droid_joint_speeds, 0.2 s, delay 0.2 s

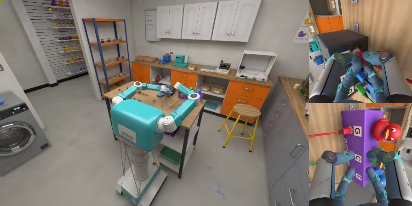R joints 105 41 -82 79 -120 65 -65, 690 -111 137, 78 1 -62, 45 -70 55, 33, tips 0 -23 123, 23 0 123, 0 23 123, -24 0 123. L joints 100 29 -90 64 -127 55 -60, 732 87 48, 80 2 -60, -42 -70 -58, 4, tips 0 14 122, 6 0 117, 0 -3 116, -17 0 123. Torso joints 323. Base. Camera -604 -599 806, 70 48 -52, 56 -83 -1

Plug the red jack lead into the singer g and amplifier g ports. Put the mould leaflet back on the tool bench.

[-0.01, -0.01, 0.00, -0.03, 0.00, -0.01, -0.01, 0.73, 0.000, 0.000, 0.000, 0.000, 0.000, 0.000, 0.000, 0.000, 0.000, 0.000, 0.000, 0.000, -0.01, -0.04, 0.01, -0.10, 0.03, -0.03, -0.06, 1.00, 0.008, -0.018, -0.020, 0.000, 0.000, 0.000, 0.000, 0.005, -0.005, -0.002, 0.022, 0.008, 0.000, 0.000, 0.000, 0.00]
